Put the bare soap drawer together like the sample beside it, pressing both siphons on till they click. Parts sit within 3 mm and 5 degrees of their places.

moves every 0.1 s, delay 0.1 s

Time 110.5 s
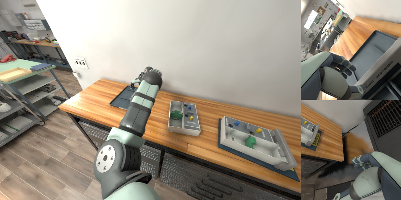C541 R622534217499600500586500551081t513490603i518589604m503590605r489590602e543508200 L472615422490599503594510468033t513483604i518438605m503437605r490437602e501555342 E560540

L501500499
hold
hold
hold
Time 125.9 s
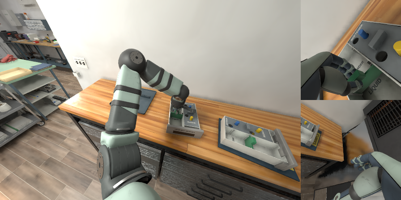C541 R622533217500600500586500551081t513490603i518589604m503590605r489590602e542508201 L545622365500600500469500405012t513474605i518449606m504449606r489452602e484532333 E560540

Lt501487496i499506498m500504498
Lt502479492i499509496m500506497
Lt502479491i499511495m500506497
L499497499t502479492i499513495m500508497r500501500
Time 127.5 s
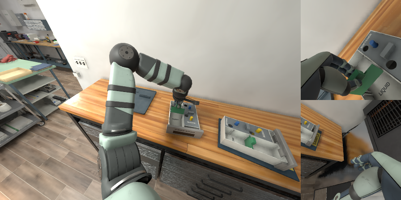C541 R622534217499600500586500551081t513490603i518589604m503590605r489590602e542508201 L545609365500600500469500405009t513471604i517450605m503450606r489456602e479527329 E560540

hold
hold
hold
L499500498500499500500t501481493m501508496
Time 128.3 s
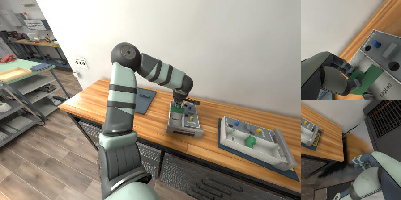C541 R622534217500600500586500551081t513490603i518589604m503590605r489590602e543508201 L545609366501600503474503404009t513471604i517450605m504450605r489456602e482527328 E560540

L499504499501499500500
L498504499
L498504499
L499504499
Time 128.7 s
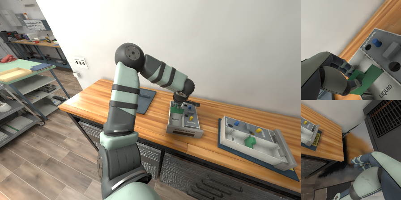C541 R622534217499600500586500551081t513490603i518589604m503590605r489590602e542508201 L545612366500600504476504403009t513471604i517450605m504450605r489456602e484527328 E560540

L500505499
L500505499
L499504499
L499504498
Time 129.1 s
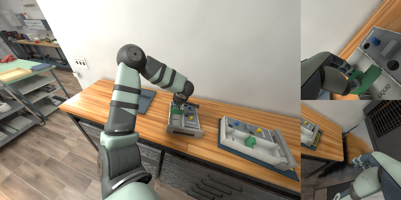C541 R622534217500600500586500551081t513490603i518589604m503590605r489590602e542508201 L545614366500600504476504403009t513471604i517450605m504450605r489456602e485528329 E560540

L499504498
L499504499
L499504499
L499504499
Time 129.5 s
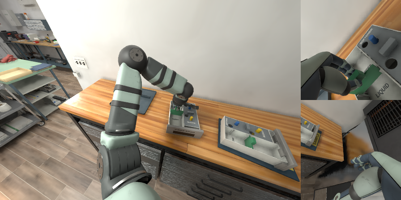C541 R622534217499600500586500551081t513490603i518589604m503590605r489590602e542508201 L545617366500600504476504403009t513471604i517450605m504450605r489456602e486529330 E560540

L499505499
L500505498
L500504498
L499504499
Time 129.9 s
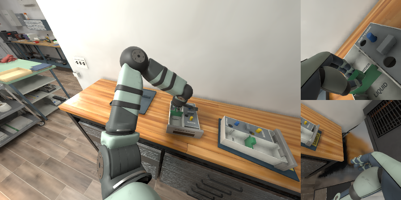C541 R622534217499600500586500551081t513490603i518589604m503590605r489590602e542508201 L545619366500600504476504403009t513471604i517450605m504450605r489456602e487530331 E560540

L499504499
L499504498
L499504499t500481493
L499505499
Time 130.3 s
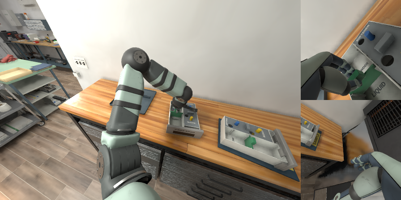C541 R622534217500600500586500551081t513490603i518589604m503590605r489590602e542508201 L545621366500600504476504403009t513471604i517450605m504450605r489456602e488531331 E560540

L499505499
L499504499
hold
L500499498
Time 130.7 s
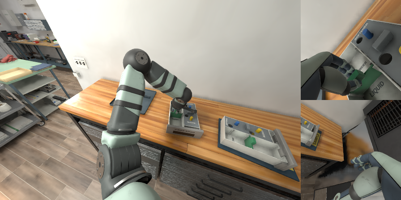C541 R622534217500600500586500551081t513490603i518589604m503590605r489590602e542508201 L545623366500600504476504403009t512471604i517450605m504450605r489456602e489532332 E560540

hold
hold
hold
hold
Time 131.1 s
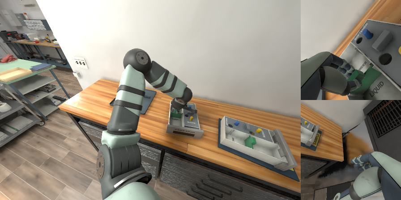C541 R622534217499600500586500551081t513490603i518589604m503590605r489590602e542508201 L545623366500600504476504403009t512471604i517450605m504450605r489456602e489532332 E560540

hold
Lt500489496i500507497m500504498
Lt500499500i500501500m500501500
Lt500501500i500499500m500499500r500499500
hold
Lt500501500i500499500m500499500r500498500
Lm500499500r500498500
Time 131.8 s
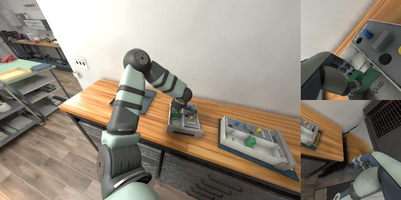C541 R622534217499600500586500551081t513490603i518589604m503590605r489590602e542508201 L545623366500600504476504403013t512474605i517448606m504448606r489455602e489532332 E560540

Lt500504500i500496500m500495500r500495500
Lt500507500i500493500m500493500r500491500
Lr500491499
Lt500504500i501496500r500490500
Li501499500r500494500
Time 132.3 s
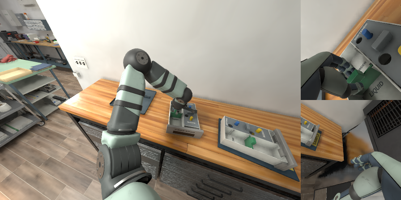C541 R622534217499600500586500551081t513490603i518589604m503590605r489590602e542508201 L545623366500600504476504403025t512480605i517442606m503442606r489446602e489532332 E560540

hold
L500492499
L500478499t501500500
L498464501
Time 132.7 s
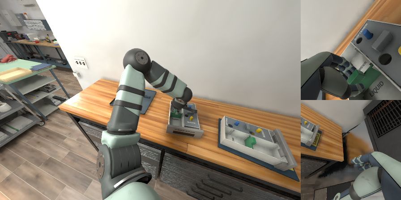C541 R622534217499600500586500551081t513490603i518589604m503590605r489590602e542508201 L545621366500600504476504403027t512480605i518441606m503441606r489441602e487530330 E560540

L496454504
L491452513t500502500i500498500m500498500r500497500
L484458525t500505500i500494500m500494500r500494500
L481469530499500500500t500509500i500491500m500491500r500491500
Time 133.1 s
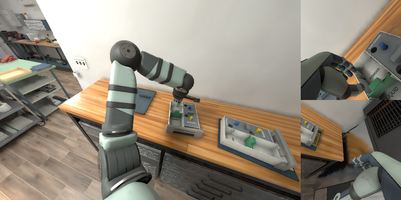C541 R622534217499600500586500551081t513490603i518589604m503590605r489590602e542508201 L543604369500600504476504403027t513481604i518441606m503441606r489441602e480525327 E560540

L484479527t500508500i500492500m500492500r500492500
L489487519t500506500
L495494507
hold
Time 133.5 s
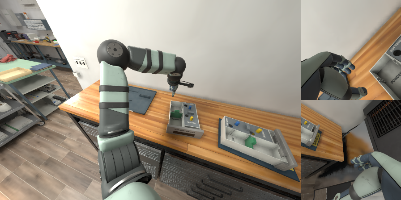C541 R622534217500600500586500551081t513490603i518589604m503590605r489590602e543508200 L537593381501600503476503403045t513489605i518432606m503432606r489431602e473525326 E560540

hold
hold
hold
hold
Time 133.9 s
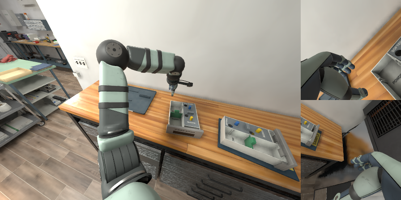C541 R622534217499600500586500551081t513490603i518589604m503590605r489590602e542508201 L536593381500600504476504403046t513490605i518431606m503431606r489431602e472525326 E560540

L499500500
hold
L499499499
hold
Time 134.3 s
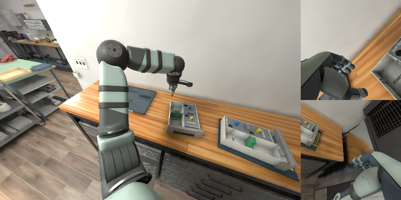C541 R622534217500600500586500551081t513490603i518589604m503590605r489590602e543508201 L536593381500600504476504403046t513490605i518431606m503431606r489431602e472525326 E560540

hold
L499499498
hold
hold
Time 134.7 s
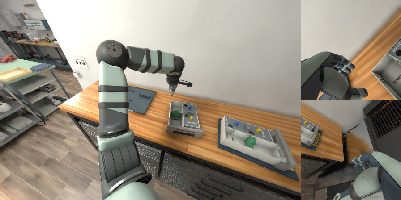C541 R622534217500600500586500551081t513490603i518589604m503590605r489590602e543508201 L536593381500600504476504403046t513490605i518431606m503431606r489431602e472525326 E560540

hold
hold
hold
hold
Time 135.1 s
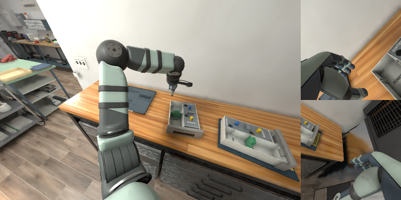C541 R622534217500600500586500551081t513490603i518589604m503590605r489590602e543508201 L536593381500600504476504403046t513490605i518431606m503431606r489431602e472525326 E560540

done
